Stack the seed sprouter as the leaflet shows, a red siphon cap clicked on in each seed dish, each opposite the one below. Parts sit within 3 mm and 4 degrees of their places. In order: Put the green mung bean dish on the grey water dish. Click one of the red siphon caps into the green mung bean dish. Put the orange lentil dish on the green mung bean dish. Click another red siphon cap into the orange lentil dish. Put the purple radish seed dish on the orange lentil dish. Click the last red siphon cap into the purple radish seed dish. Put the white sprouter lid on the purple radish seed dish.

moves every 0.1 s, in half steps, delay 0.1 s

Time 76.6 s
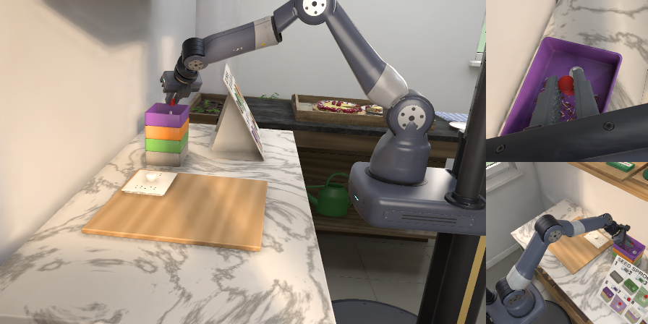C519 R449569591465570562587500549017e546491540

R495502533501508502500
R499498517
hold
hold
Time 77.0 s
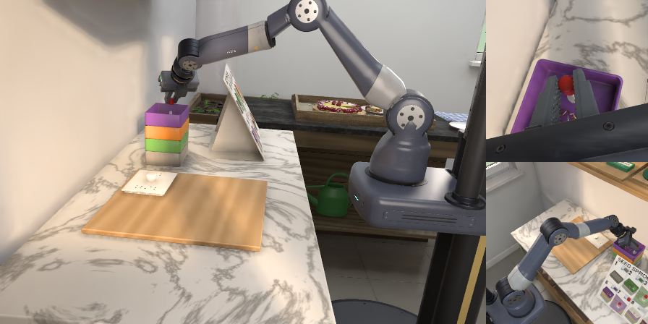C519 R448570597467569564589501545017e543496543

hold
hold
hold
R501498498
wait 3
R502508499
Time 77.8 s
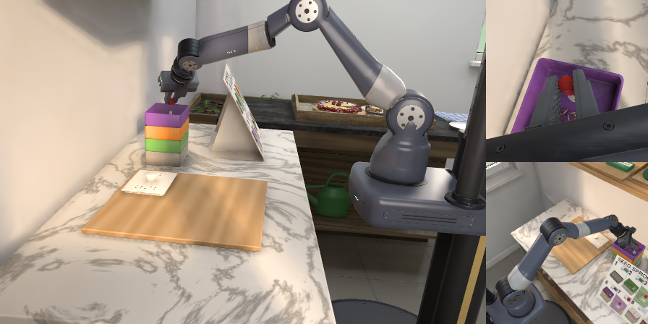C519 R447570597467569564589501545017e543496543

R502516499
R502516499
R502512499
R504514499
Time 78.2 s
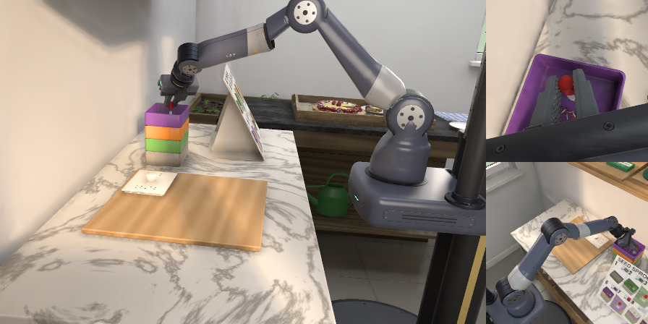C519 R447573597467570564589501545017e542497543

R502520501
R502520501
R502518499
R502508499
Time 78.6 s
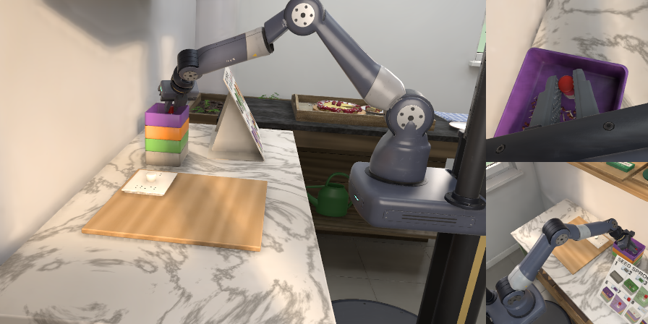C519 R448577597467570564589501545017e541498543

hold
hold
hold
R502506499
R502514499
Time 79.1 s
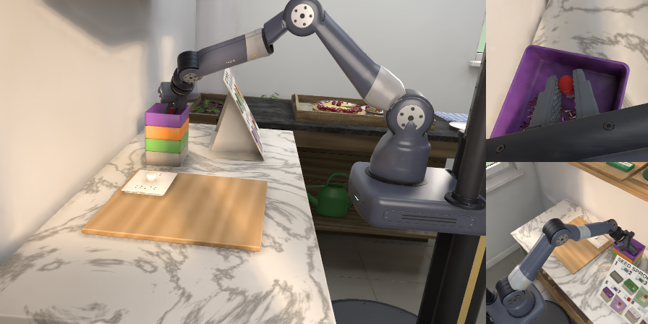C519 R448578597467569564589501545017e540499543

R502516499
R502518499
R502518499499500498500
hold
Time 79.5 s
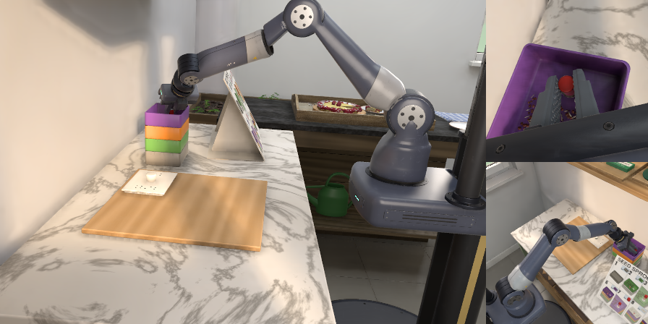C519 R448579597467569565589501545017e540499543

R502510499
R502502499
R502496499
R502492499
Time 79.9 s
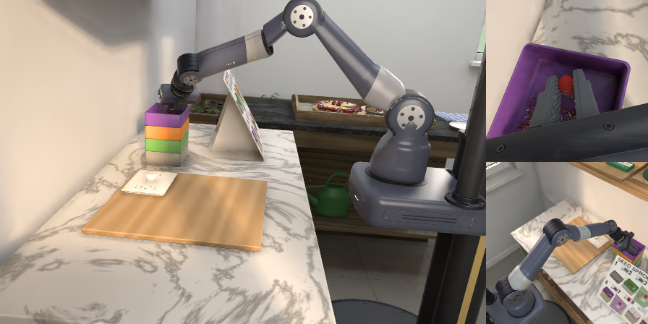C519 R448579597467569564589500545017e540499543

R502490499
hold
hold
hold
hold
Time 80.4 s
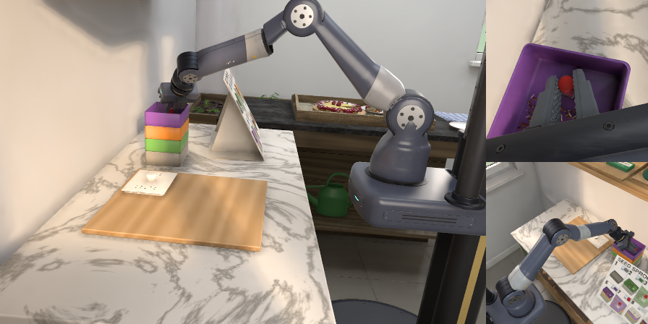C519 R448578597467569564589500545017e540499543

R502502501
R502504501500500500510
R502504501500500500507
hold
hold
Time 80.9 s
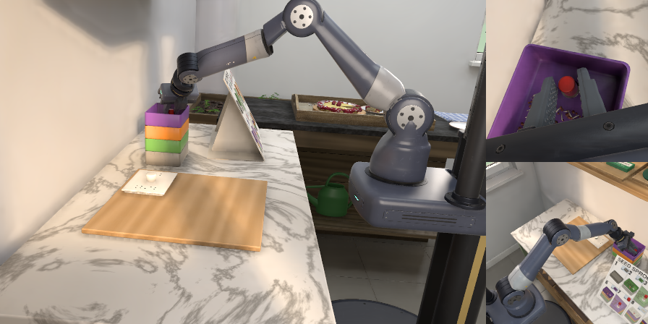C519 R448579597467569564589500545024e540499543

hold
hold
R501476498
R501454489500498500503
R500448456501496502500
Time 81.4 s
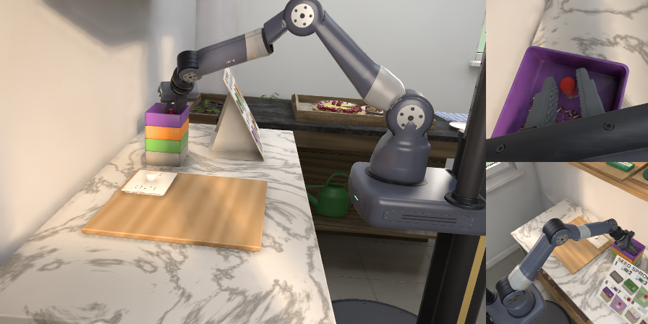C519 R447574596467569564589500546027e542497543

R499456425503494503504
R497462403505492503500
R498470399505490503504
R497482395505490503500
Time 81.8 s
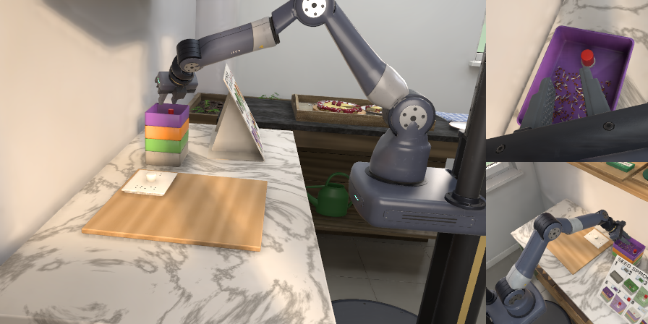C519 R447567580463567564587500550035e544492536

R498490392505490503504
R498508392505490503500
R498522399505492503503
R497538403505492503500
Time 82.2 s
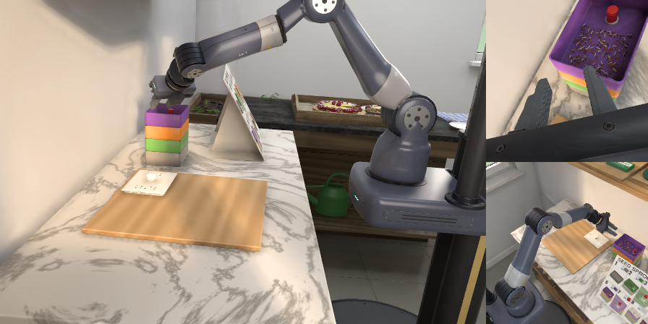C519 R446567556456564564583500556042e546490525

R498548407503492503503
R500560413503492503500
R499564419503492503500
R498566421503492503500
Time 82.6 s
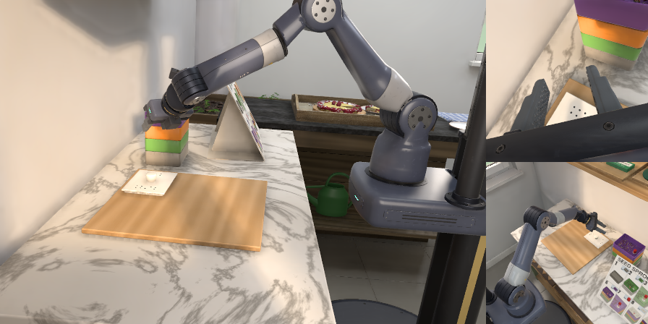C519 R445579536451560563579500561045e543495515

R498560428503492503504
R499552438503494503500
R500544450501496502500
R502532462501496502500
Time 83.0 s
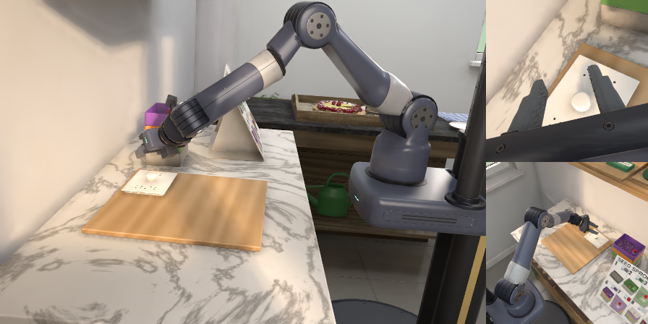C519 R445591521447558562576500565049e539503506

R502520477
R501508489500498500500
R501502498
hold
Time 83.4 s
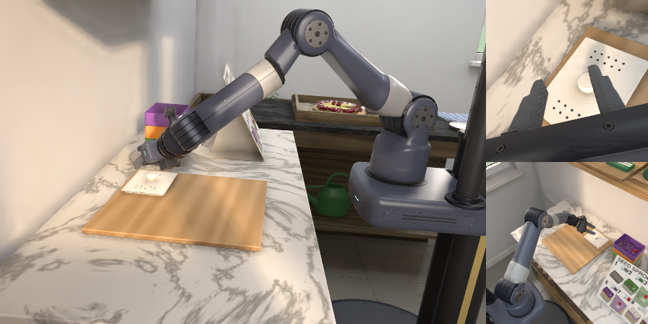C519 R445595516446557561575500566049e537507502

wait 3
R501498504
R502498506
hold
hold
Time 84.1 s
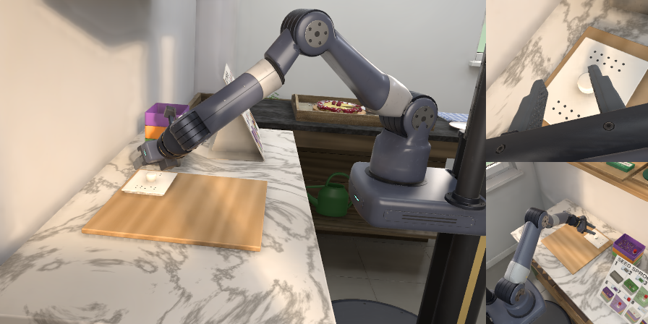C519 R445595517446558561575500566049e537507502

hold
R506504515
R508512529
R508522535
R506530529501498502500
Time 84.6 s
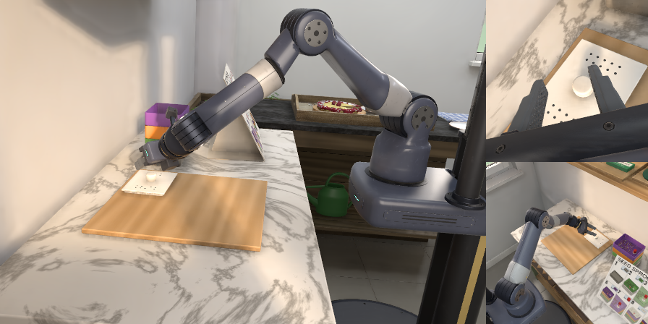C519 R445597520446557561575500566049e537507504

R505532517
R502528508
R501524502
R501518502
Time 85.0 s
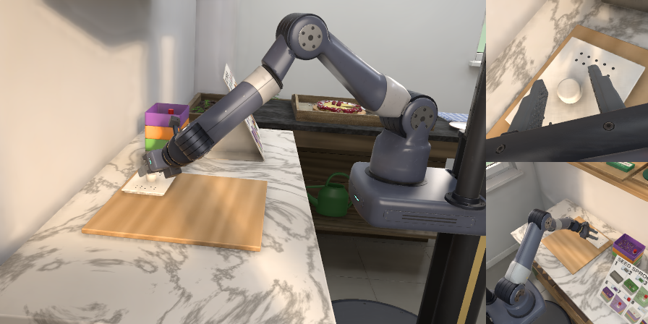C519 R446604524445557561574500567049e535510505

R502510501
R502502501
hold
hold
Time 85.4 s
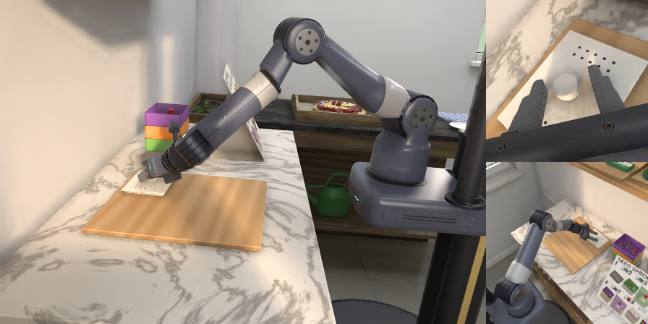C519 R446607524445557561574500567049e534512505

R502498501500500500460
R502498501500500500460
R502498501500500500460
R501498502500500500465
hold
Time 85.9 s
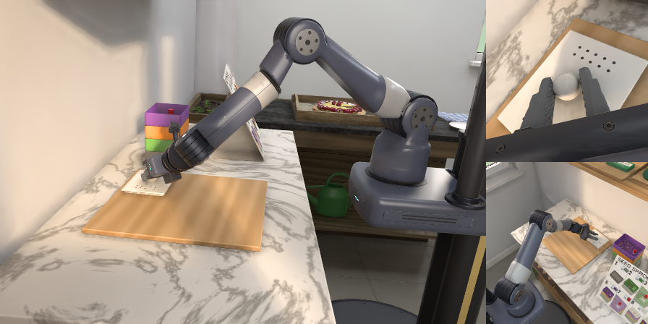C519 R446607524445557561574500567028e534512505

hold
R502486501
R502464501
R504440507
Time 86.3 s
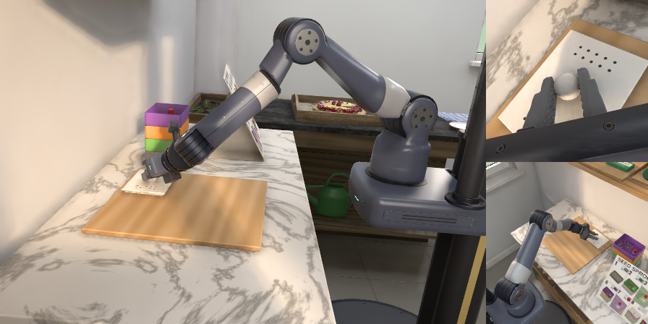C519 R446605524445557561574500567027e535510505

R505422517
R509412531
R510408543
R513408552500498500500
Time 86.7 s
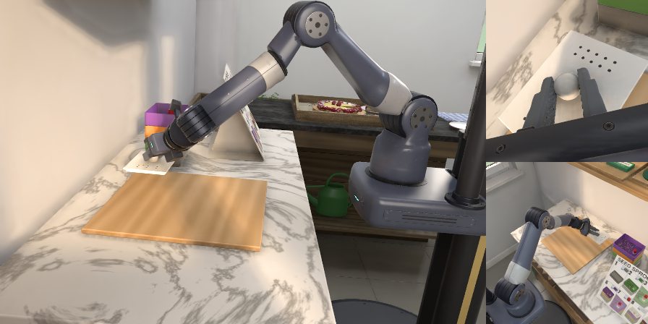C519 R446591527445557561574500567027e539501508

R515410558
R516416562
R516418568
R518428576500498500500
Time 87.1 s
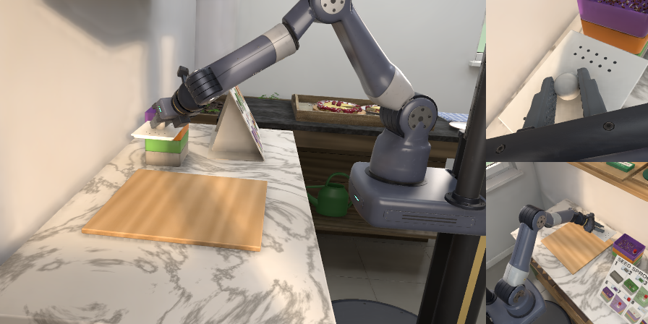C519 R450570541444557560573500568027e551486518

R521440586
R524462591501498502500
R522488591
R520508584500498500500
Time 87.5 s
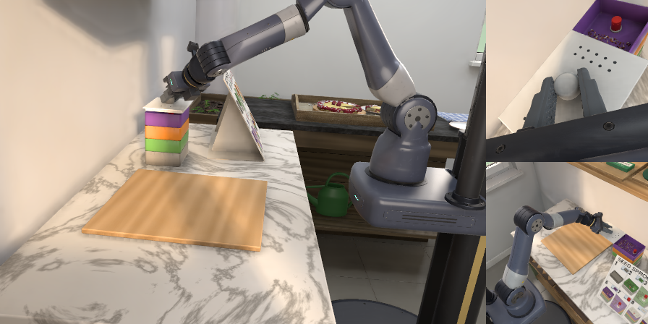C519 R453560557443557559572500569027e557480525

R519514572
R515512552
R511508537
R507504523
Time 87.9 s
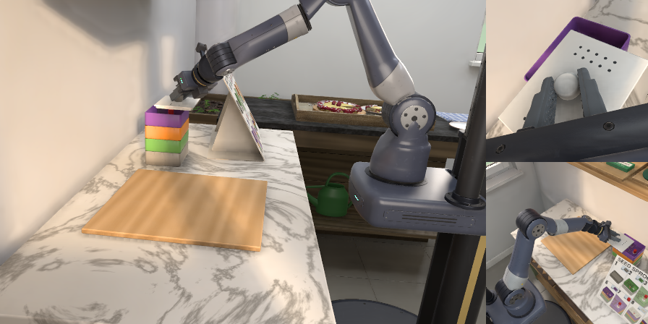C519 R457562573443557559572500570027e559480533

hold
hold
hold
hold
